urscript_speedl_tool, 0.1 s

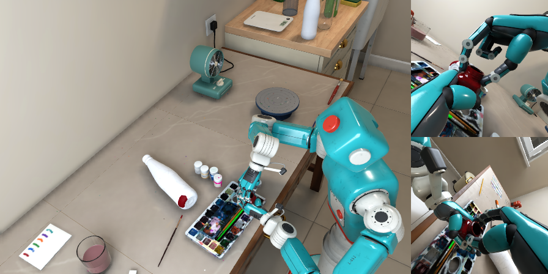R 74 843 631, -2 100 0, -64 -1 -76, 19, tips 10 17 82, 15 46 83, 4 46 83, -7 28 40, -14 27 36. L 77 866 666, -2 -8 100, 100 7 2, 0, tips 17 -40 71, 13 -58 82, 3 -27 64, -9 -63 80, -18 -63 71. Camera 966, -5 69 73, 100 7 0

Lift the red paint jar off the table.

speedl(in_tool([0.000, 0.000, 0.000, 0.00, 0.00, 0.00]), a=5) # right
rq_move(241) # right
set_thumb([0.000, 0.000, 0.000]) # right
set_index([0.000, 0.000, 0.000]) # right
set_middle([0.000, 0.009, -0.001]) # right
set_ring([0.000, 0.000, 0.000]) # right
set_little([0.000, 0.000, 0.000]) # right
speedl(in_tool([0.000, 0.000, 0.000, 0.00, 0.00, 0.00]), a=5) # left
rq_move(255) # left
set_thumb([0.000, 0.000, 0.000]) # left
set_index([0.000, 0.000, 0.000]) # left
set_middle([0.000, 0.000, 0.000]) # left
set_ring([0.000, 0.000, 0.000]) # left
set_little([0.000, 0.000, 0.000]) # left
